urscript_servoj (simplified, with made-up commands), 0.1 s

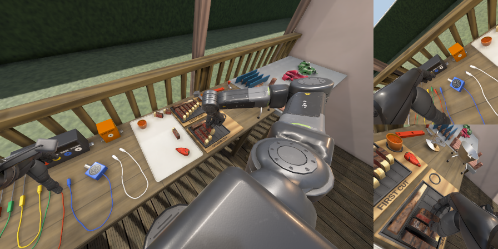R joints 79 85 -98 119 -121 89 -46, 323 -463 78, 3 21 -98, -9 -97 -21, 14, tips 15 32 124, 24 61 126, 7 61 125, -10 43 56, -22 42 51. L joints 91 49 -82 131 57 -90 80, 418 143 235, 0 0 -100, -100 1 0, 96, tips 15 12 123, 21 -106 124, 4 -106 125, -13 -107 122, -28 -104 102. Torso joints 284. Base. Head -41 47. Camera 74 -54 612, 48 -45 -76, -65 -76 3
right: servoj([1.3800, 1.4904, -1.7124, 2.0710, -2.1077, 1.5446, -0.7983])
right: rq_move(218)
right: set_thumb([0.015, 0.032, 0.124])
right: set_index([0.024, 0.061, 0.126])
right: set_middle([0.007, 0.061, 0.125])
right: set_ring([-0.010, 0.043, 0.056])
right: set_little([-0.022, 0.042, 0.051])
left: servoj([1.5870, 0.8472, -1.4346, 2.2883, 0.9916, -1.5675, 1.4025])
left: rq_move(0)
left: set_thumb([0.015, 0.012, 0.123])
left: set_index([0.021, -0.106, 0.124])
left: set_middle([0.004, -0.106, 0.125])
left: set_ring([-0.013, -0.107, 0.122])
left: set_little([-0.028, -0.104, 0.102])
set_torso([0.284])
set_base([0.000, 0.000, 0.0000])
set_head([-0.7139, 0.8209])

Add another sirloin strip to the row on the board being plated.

right: servoj([1.3442, 1.4721, -1.7309, 2.0502, -2.1348, 1.5025, -0.7738])
right: rq_move(254)
right: set_thumb([0.016, 0.042, 0.122])
right: set_index([0.023, 0.057, 0.125])
right: set_middle([0.006, 0.057, 0.124])
right: set_little([-0.021, 0.041, 0.051])
set_base([0.000, 0.000, -0.0003])
set_head([-0.7119, 0.8208])
